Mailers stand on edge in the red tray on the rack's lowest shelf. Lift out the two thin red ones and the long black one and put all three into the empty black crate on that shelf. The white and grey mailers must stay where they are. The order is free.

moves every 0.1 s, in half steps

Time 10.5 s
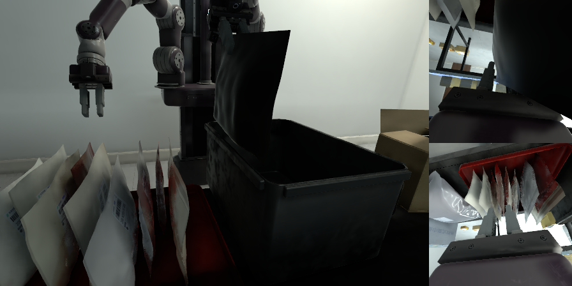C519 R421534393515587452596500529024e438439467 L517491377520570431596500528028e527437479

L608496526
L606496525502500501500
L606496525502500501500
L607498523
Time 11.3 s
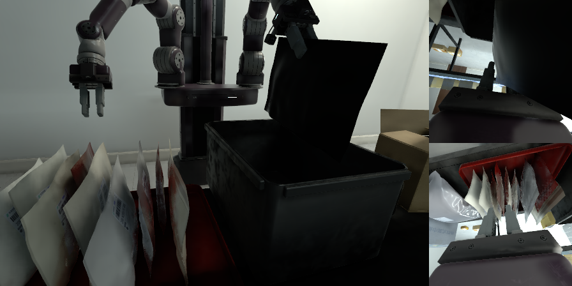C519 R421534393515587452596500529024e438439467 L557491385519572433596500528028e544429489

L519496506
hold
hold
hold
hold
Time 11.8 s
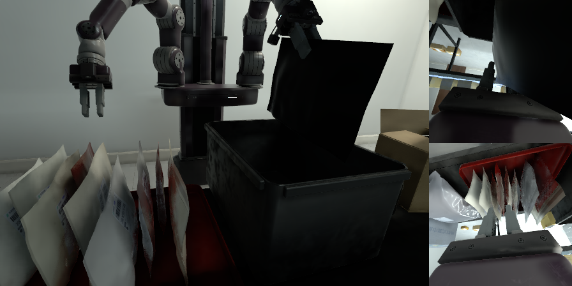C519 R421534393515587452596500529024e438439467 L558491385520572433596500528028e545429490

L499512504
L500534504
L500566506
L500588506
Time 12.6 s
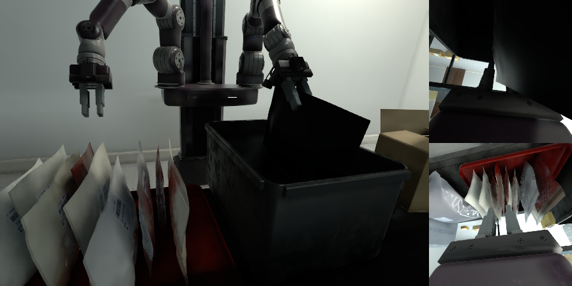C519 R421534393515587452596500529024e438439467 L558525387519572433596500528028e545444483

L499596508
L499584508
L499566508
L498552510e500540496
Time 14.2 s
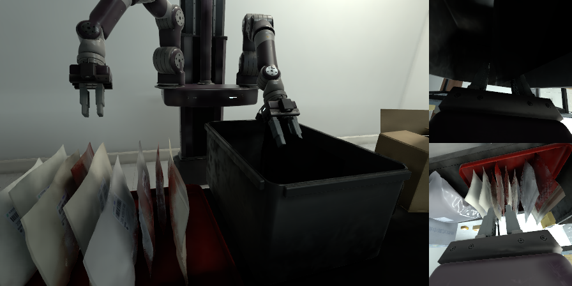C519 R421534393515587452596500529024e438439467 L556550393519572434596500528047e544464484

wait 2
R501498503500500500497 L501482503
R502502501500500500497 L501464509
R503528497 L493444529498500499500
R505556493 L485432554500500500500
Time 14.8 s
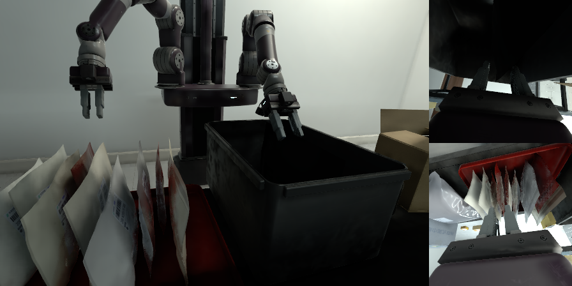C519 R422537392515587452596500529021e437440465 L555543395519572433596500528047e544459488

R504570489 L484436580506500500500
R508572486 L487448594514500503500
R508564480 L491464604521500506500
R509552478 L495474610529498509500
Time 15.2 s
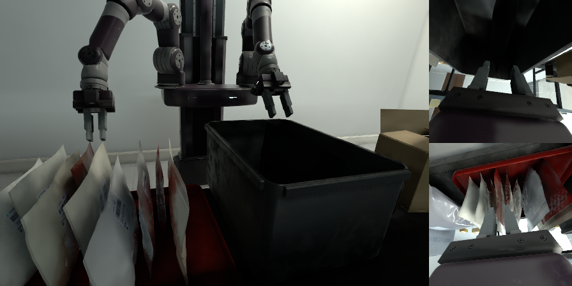C519 R423550390515587453596499529021e435450458 L552533411518576438596500528047e543439499

R508534473 L497482615533498509500
R510518470497500501493 L498486613533500509500
R510506470 L500488599527500508500
R508498473 L500492582523500507500
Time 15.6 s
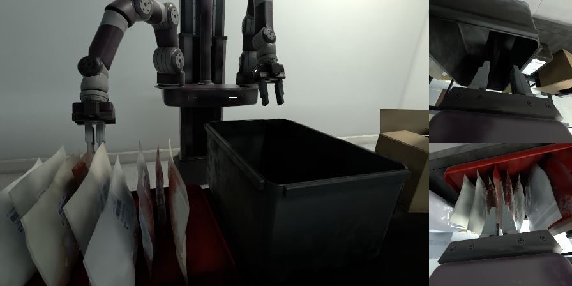C519 R425557383515587452596500529014e435456453 L551528437512589456596500528047e544421503

R508496475 L499492573522500504500
R510498470500500500500 L500492582524498505500
R513496462 L497488595527500508500
R513496462 L492486590524500510500
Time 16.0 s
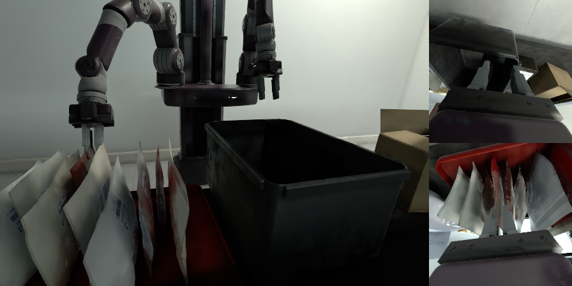C519 R427557377515587452596500529014e435457448 L552527451510595469596499529047e544416512

R512496470 L493488566519500507500
R507498481 L498494538
L500498515506500502500
hold
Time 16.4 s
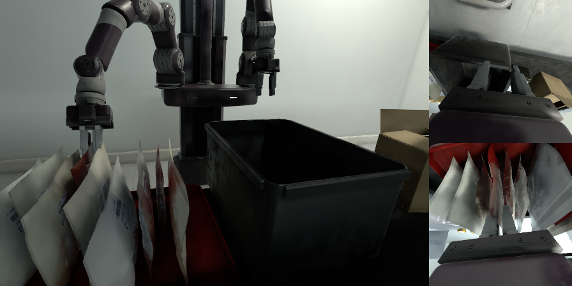C519 R428557371515587452596500529014e436458445 L551525463506598479596500528047e544416520

R500496500500500500494
L499498502
R499498502500500500496
R501498503
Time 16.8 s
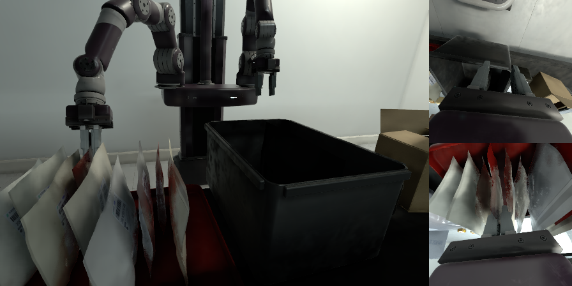C519 R428557371515587452596500529009e436458445 L550525463506598480596500529047e544416520

R501498503500500500496
hold
hold
R500486500
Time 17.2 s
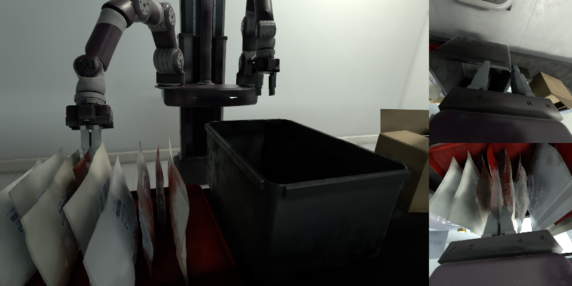C519 R428557371515587452596500529009e436458445 L550525463506598480596500529047e544416520

R500470500
R502444501497500501500
R502420501
R501402503498500499500
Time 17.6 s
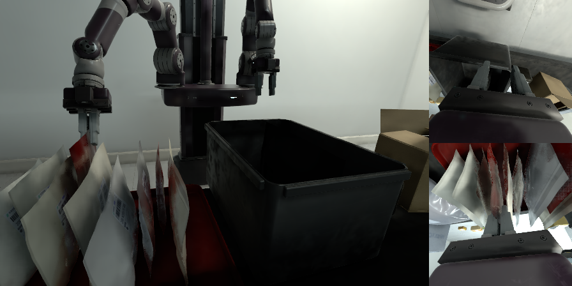C519 R429544371514586452596500529009e437450448 L550525463506598480596500529047e544416520

R500394500
R500392500496500499500
R500392500
R500390500
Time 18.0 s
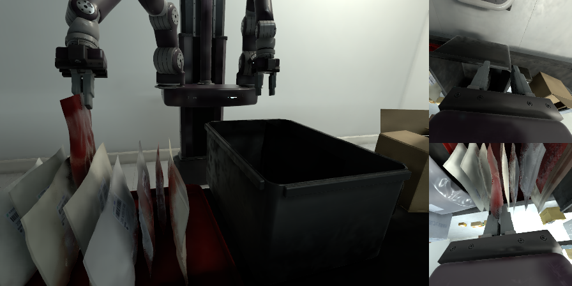C519 R428525372515586451596500529009e439438455 L550525463506598480596500529047e544416520

R502390501498500499500
R510392502496500499500
R523398503
R553422508498496499500
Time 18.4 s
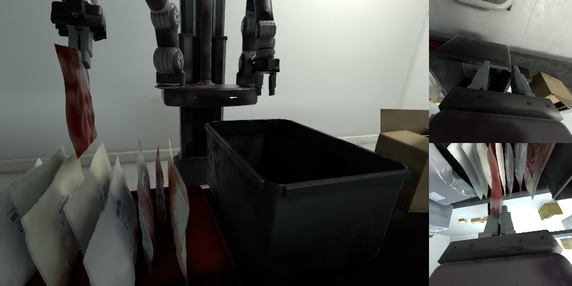C519 R432501372515585450596500529009e442430462 L550525463506598480596500529047e544416520

R583452513498494499500
R598476518498492499500
R605490518498492499500
R607498519500492500500
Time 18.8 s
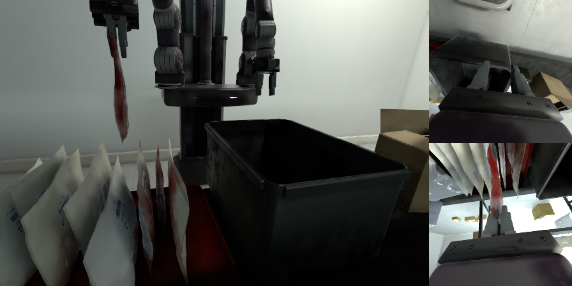C519 R452497375517585450594501533009e449426469 L551525463506598480596500529047e544416520

R607500519501494498500
R607498519499494497500
R607498519499492497500
R607498519501492498500
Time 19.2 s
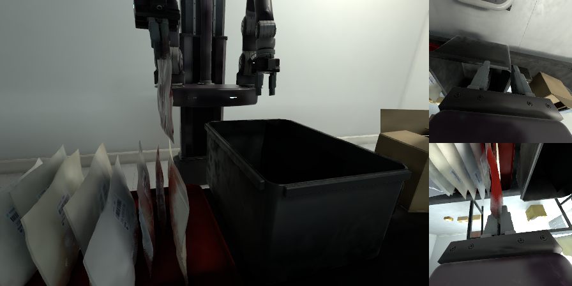C519 R475497379519585451593501538009e455425472 L551525463506598480596500529047e544416520

R607500519501494498500
R607498519498494499500
R609498519499492497500
R609498519501492498500
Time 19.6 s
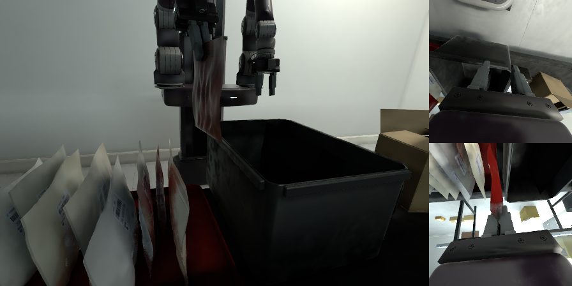C519 R497497382522585452591500542009e461425472 L551525463506598480596500529047e544416520

R605500518501492498500
R598498518
R588498518499494497500
R564498512
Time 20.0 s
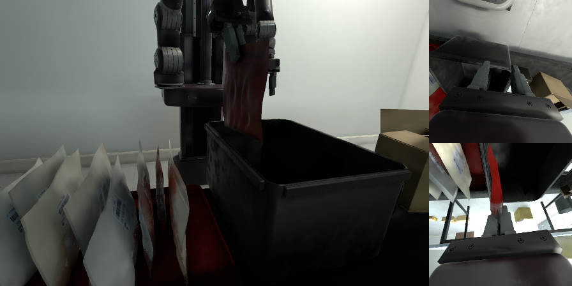C519 R516498386524585453589500545009e468427469 L551525463506598480596500529047e544416520

R540498507
R520498504500498500500
hold
hold
hold
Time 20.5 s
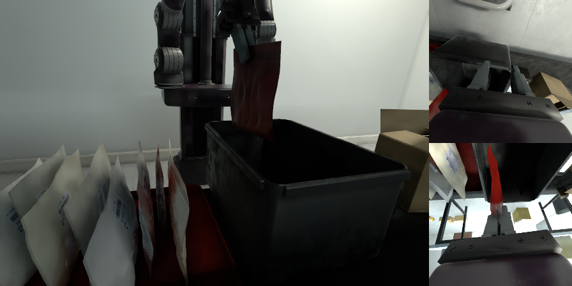C519 R520498386524585453589500546009e470427468 L551525463505598480596500529047e544416520

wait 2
R497498501
hold
R497498501
R497498501498500499500
hold
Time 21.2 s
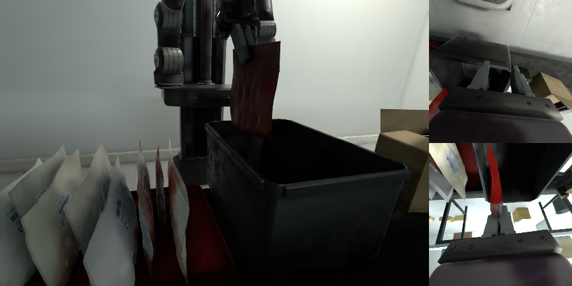C519 R520498386524585453589500546009e470427469 L551525463505598480596500529047e544416520

R499500502
R500514500
R500534500
R499566502502500501500
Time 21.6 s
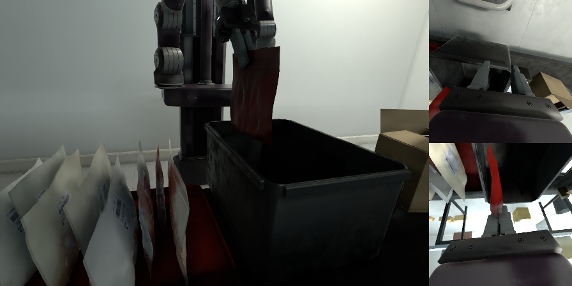C519 R520502386524585453589500546009e471428468 L551525463505598480596500529047e544416520

R499590502
R499606502502500501500
R497610501502500501500
R497610501502500501500
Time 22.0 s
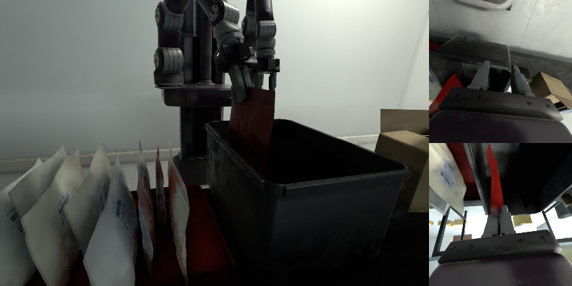C519 R520523386524586454589500546009e475435461 L551525463505598480596500529047e544416520

R499608502502500501500
R499606502502500501500
R499598504
R499578504
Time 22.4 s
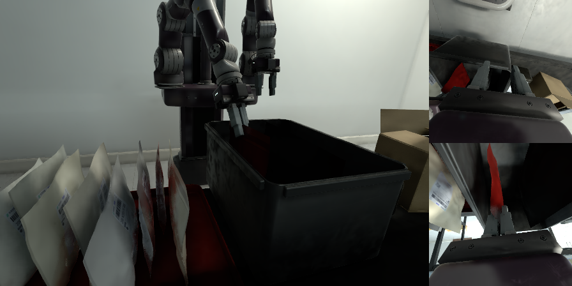C519 R520544386523586455589500546009e480447453 L551525463505598480596500529047e544416520

R499556502500500500500
R499540502
R499532502
R499516502
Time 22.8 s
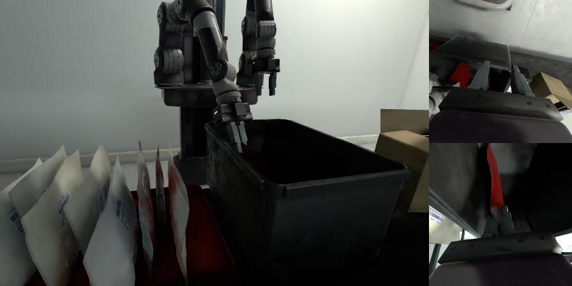C519 R520557386523586455589500546009e481455451 L551525463505598480596500529047e544416520

hold
hold
R497500501500500500513
hold
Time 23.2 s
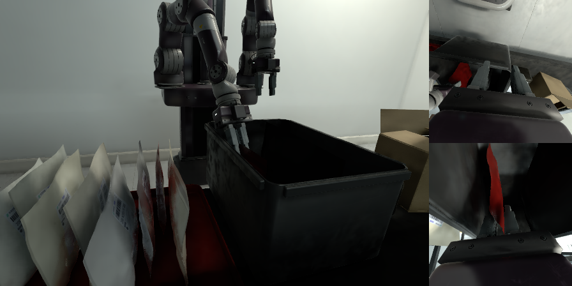C519 R519557386523586455589500546022e481456451 L551525463505598480596500529047e544416520

hold
R500498500
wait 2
R500484500
R499466504
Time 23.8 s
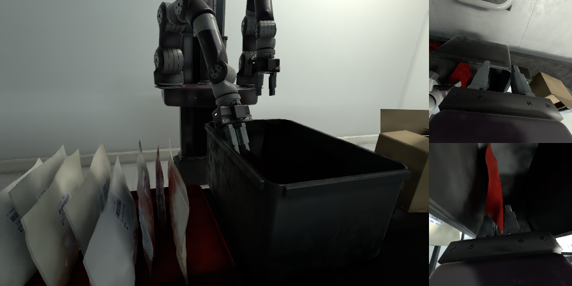C519 R519556386523586455589500546022e481455451 L551525463505598480596500529047e544416520

R492442514
R484426528
R472424545
R456436556502500501500
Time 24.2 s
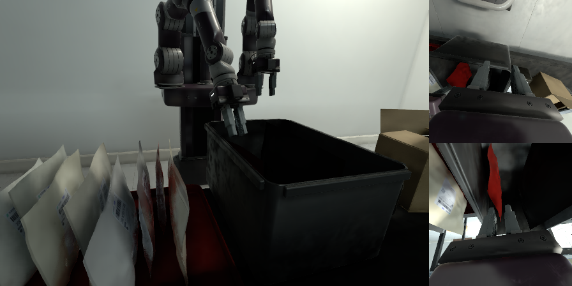C519 R517545390524586455589500546022e477443458 L551525463505598480596500529047e544416520

R431458548506506502500
R410480531509512504500
R398492518511514504500
R395498514510514506503
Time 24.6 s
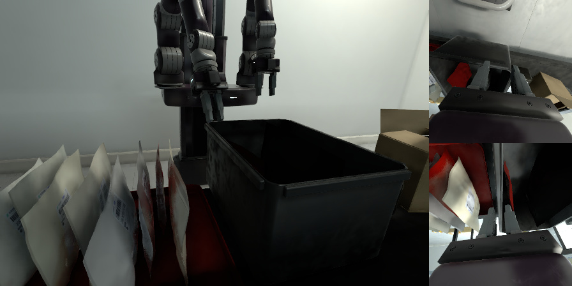C519 R499537399519589458591499540022e468433464 L551525463505598480596501529047e544416520

R393500514509514506500
R392498513509514504500
R392498511509514504500
R401500512509514506500
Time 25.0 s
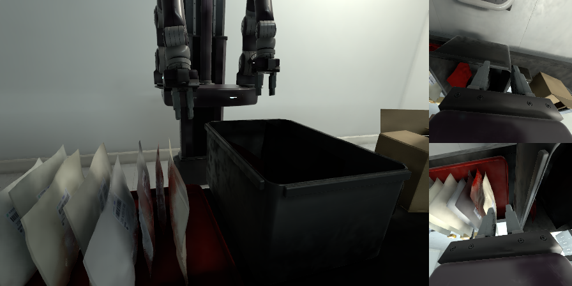C519 R478536402513592462595499531025e460430467 L551525463505598480596501529047e544416520

R423500510507510505500
R448500507505506504500
R473500502
hold
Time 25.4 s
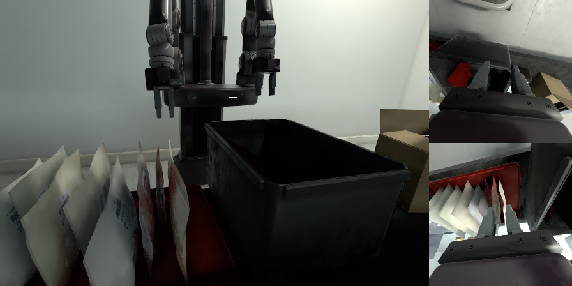C519 R466537404510593465596500527025e456430468 L551525463505598480596500529047e544416520

hold
hold
hold
R484528496500500500497
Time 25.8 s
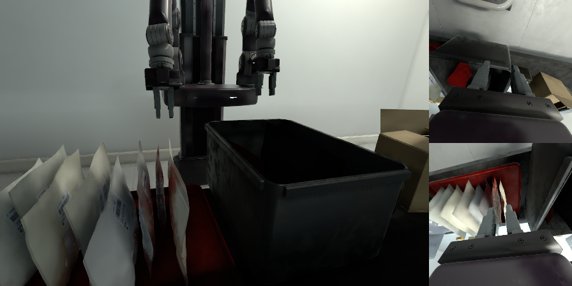C519 R466537403509593465596500527025e456430468 L551525463506598480596500529047e544416520

R470558488
R465572484
R472570483
R485562483
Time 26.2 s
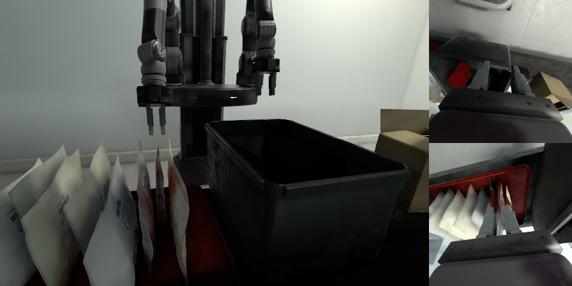C519 R460550400510593466596500527022e454440461 L551525463505598480596500529047e544416520

R498552482
R504534480
R508518475500502500492
R510506470
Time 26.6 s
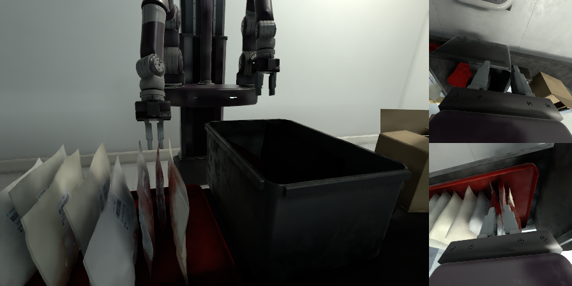C519 R460558396509593466596500526019e454447455 L551525463506598480596500529047e544416520

R510502463
R512498453
R514498448
R513498456
